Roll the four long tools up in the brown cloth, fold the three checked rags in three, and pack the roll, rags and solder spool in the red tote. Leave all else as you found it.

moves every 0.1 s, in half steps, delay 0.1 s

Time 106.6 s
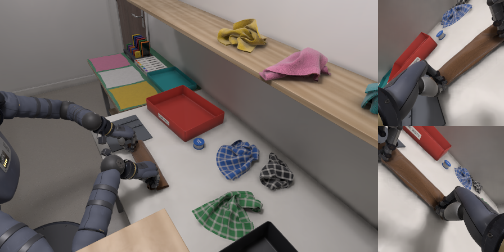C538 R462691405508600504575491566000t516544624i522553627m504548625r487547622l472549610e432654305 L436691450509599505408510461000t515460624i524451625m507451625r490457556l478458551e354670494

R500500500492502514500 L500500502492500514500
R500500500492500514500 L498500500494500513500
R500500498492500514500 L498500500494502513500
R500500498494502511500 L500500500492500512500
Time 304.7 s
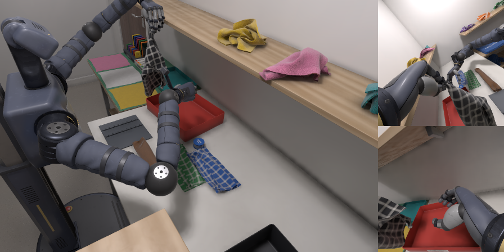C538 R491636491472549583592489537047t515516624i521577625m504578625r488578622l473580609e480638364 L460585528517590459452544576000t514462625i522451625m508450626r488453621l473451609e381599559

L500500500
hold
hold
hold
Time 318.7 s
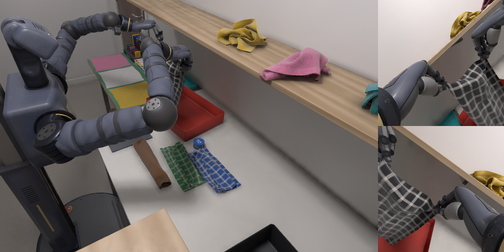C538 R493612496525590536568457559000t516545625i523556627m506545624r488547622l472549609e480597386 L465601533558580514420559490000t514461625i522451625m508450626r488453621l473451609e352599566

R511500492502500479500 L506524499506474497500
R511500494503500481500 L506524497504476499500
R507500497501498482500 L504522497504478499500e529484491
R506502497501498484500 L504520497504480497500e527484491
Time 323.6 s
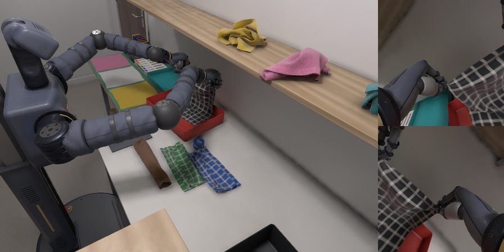C538 R529647516534590527555457572000t516545624i523556627m506545624r488547622l472549609e482613407 L497647558535590527429544445000t515461625i522450625m508450626r488453621l473451609e386608559

hold
hold
R493502495498502502500 L496502499500502502500
R486504492498506502500 L489506496501504504500
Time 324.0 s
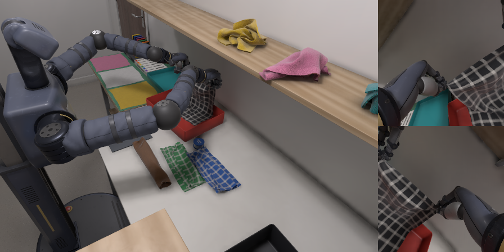C538 R529647516534590528555457572000t516545624i523556627m506545624r488547622l472549609e482613406 L497647558535590527429544445000t515461625i522450625m508450626r488453621l473451609e386608560

R480508490501508504500 L484510493499506506500
R475512486501510508500 L480516490497506507500
R474520482498506509500 L477522486497504507500
R472526481495502507500 L474528482497502507500
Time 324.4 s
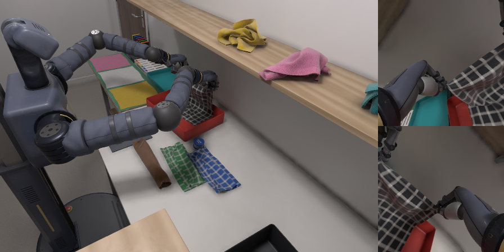C538 R524649514532591526561459568000t516546624i523556627m506545624r488547622l472549609e482613405 L493650556532591525425541448000t515461625i522450625m508450626r488453621l473451609e384609561

R474530479495500505500 L474532482495500507500
R476532478495500505500 L476534482495500505500
R476534480495500505500 L478532480495500505500
R476532480495500505500e503504485 L476530480497498507500e494502503
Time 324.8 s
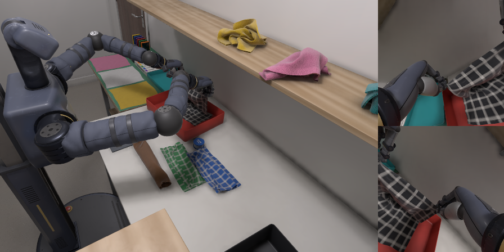C538 R519656510528593522563464569000t516546624i523556627m506545624r488547622l472549609e483615401 L488656552528593522423536447000t515461625i522450625m508450626r488453621l473451609e382611562

R476530478497500505500e503502483 L474530480497500505500e493500503
R474530479497500505500 L474530479497500505500
R472532479497500505500 L472528479497500505500
R474530479497500505500 L472528481497500505500
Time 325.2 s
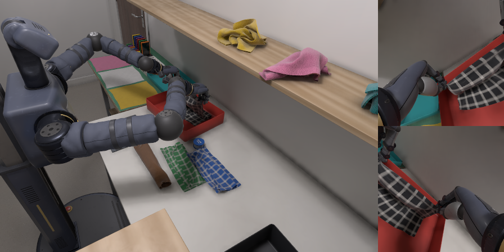C538 R513663505525595520564469570000t516546624i523556627m506545624r488547622l472549609e484616397 L482663547525595520422532446000t515461625i522450625m508450626r488453621l473451609e380612563

R474528479497500505500 L474528479
R474528479497500505500 L474528479498500502500
R474528480497500505500 L474526480497500505500
R476526482496500503500 L476526482497500505500
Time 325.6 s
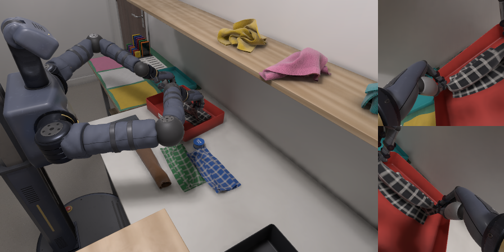C538 R507670500522596518565472570000t516546624i523556627m506545624r488547622l472549609e484619394 L476670543523596518421529446000t515461625i522450625m508450626r488453621l473451609e379615564

R481522483496500503500 L479522486497500505500
R483518487e500500492 L484516489
R488514490498500502500 L488512490498500502500
R493508493498500502500 L491510494
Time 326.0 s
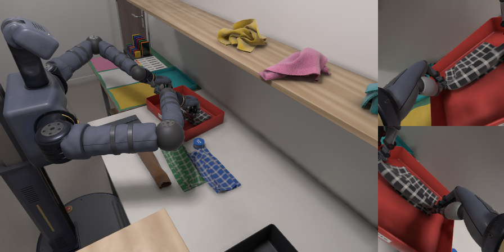C538 R502675497520597516566475571000t516546624i523556627m506545624r488547622l472549609e485621392 L472674539520597516420526445000t515461625i522450625m508450626r488453621l473451609e378617565

R495504497
hold
L500500500
R500500500
hold
R498500498 L498500500
R495500495 L495500497e498492500
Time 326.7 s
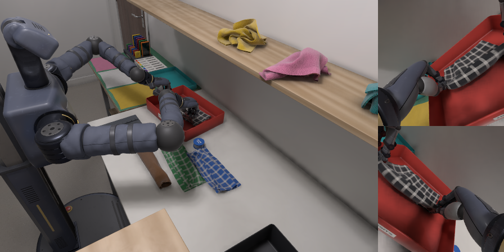C538 R501676496519597515566476571000t516546624i523556627m506545624r488547622l472549609e485621391 L470676538519597516420525445000t515461625i522450625m508450626r488453621l473451609e378617565

R490502492 L491502494
R488506490 L488506490498500502500
R490510492498500502500 L488510492
R502516500495500505500 L500516500497500505500
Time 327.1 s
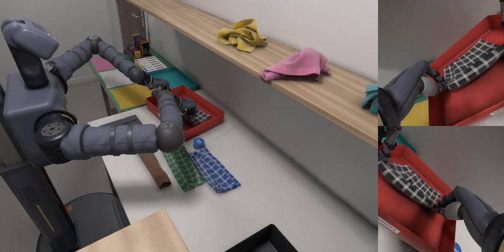C538 R499677494519597515566476571000t516546624i523556627m506545624r488547622l472549609e485622390 L469677537519597515420524445000t515461625i522450625m508450626r488453621l473451609e377617565

R514520512493500507500 L512520510493500507500
R524516518494500509500 L521516516492500510500
R526510521494500509500 L524510520494500509500
R528504521494500509500 L526504520494500509500
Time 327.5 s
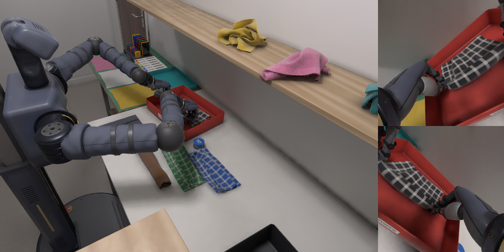C538 R501680496514598511567483572000t516546624i523556627m506545624r488547622l472549609e485622393 L470680538514598511419518444000t515461625i522450626m508450626r488453621l473451609e379618564

R526502521492500510500e496488531 L526502520494500509500
R528502521494500509500 L526502520494500509500
R528504521493500507500 L526504521493500507500
R526508521493500507500 L526506521493500507500
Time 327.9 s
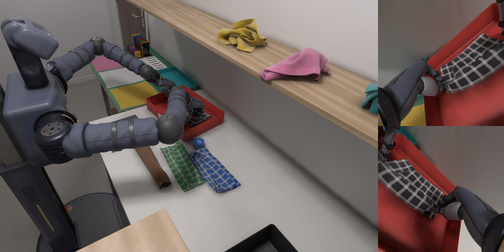C538 R507681501506600505568492573000t516546624i523556627m506545624r488547622l472549609e484621400 L476681543506600506418509443000t515461625i522450626m508450627r488453621l473451609e382617563

R526508521495500507500 L524508520495498507500e521496490
R528510519497500505500 L524510520495498505500
R528512519495500505500 L524510518495500505500
R526514520495500505500 L524514518495500507500
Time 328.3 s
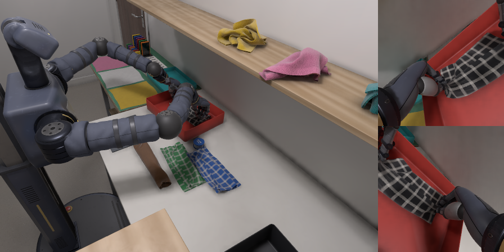C538 R513683505501600501568499573000t516546624i523556627m506545624r488547622l472549609e482623408 L482683547501600501418502443000t515461625i522450626m508450627r488453621l473451609e386617561

R524516520497500505500 L524516520497500507500
R522516518497500505500 L521516516497500505500
R519516515497500505500 L519516513496500503500
R516512511 L514514512
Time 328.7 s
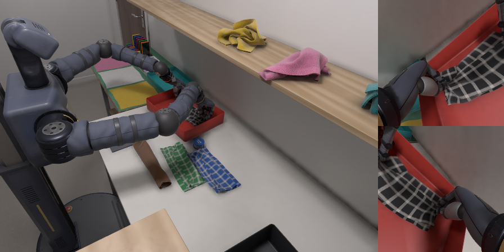C538 R518687509496600497568504573000t516547624i523556627m506545624r488547622l472549609e480627416 L487686551496600498418496443000t515461625i522450626m508450627r488453621l473451609e391620559

R512510510 L510510510
R509508506 L507508507
R507506505 L505506505
hold
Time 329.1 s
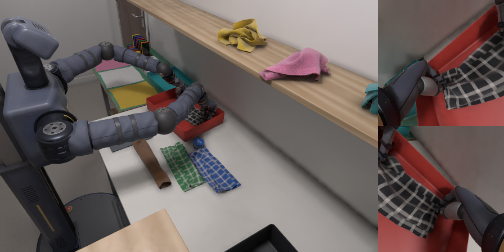C538 R521689512495600497568505573000t516547624i523556627m506545624r488547622l472549609e478629421 L489689553496600497418495443000t515461625i522450626m508450627r488453621l473451609e393622557

L500500500
L500500500
hold
R502500500
R504500501500500498500 L502500502502500500500
